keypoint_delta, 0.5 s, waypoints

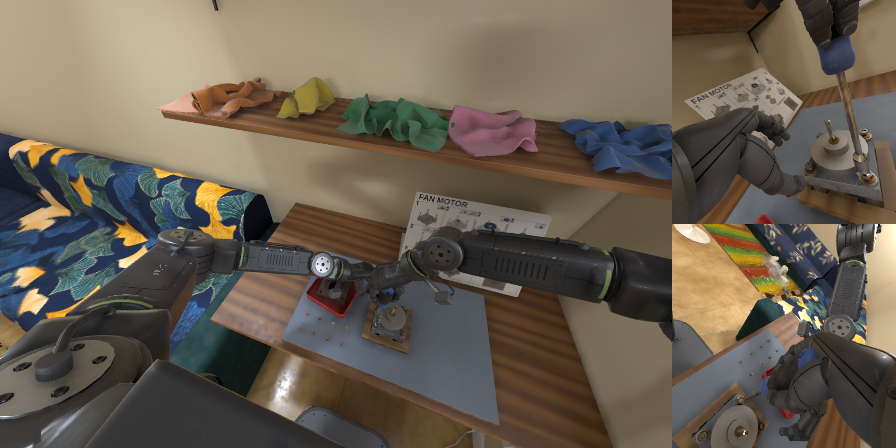R 114 506 248, 6 100 -4, -99 7 11, 21, tips 13 21 104, 20 54 106, 5 55 105, -9 36 47, -18 35 43. L 113 614 328, 42 89 -19, -87 33 -36, 49, tips 13 -8 104, 20 -70 106, 5 -70 105, -8 -34 55, -18 -33 50. Base. Camera 753, 0 71 70, 100 0 0

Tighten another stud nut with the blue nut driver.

R498502496481501521519498489t502510498i499493498m499496499r500500500l500500500 L500501500497501498504498501t500500500i500500500m500500500r500500500l500500500 B500500500
